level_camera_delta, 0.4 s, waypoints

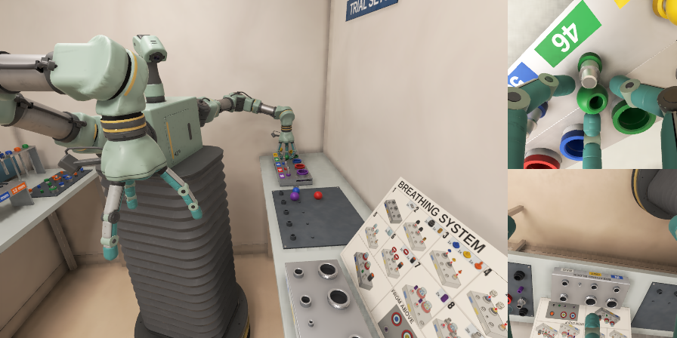R -195 246 382, 0 100 0, 31 0 95, 142, tips 0 -82 147, 71 41 147, -71 41 147. L 160 529 1416, 0 100 0, 15 0 99, 38, tips 0 27 147, 23 -14 147, -23 -13 147. Base. Camera 583, -2 39 92, 100 5 0

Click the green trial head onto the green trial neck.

R500500500500500500500 L500500500500500500488t500493500i494503500m505503500 B500499500
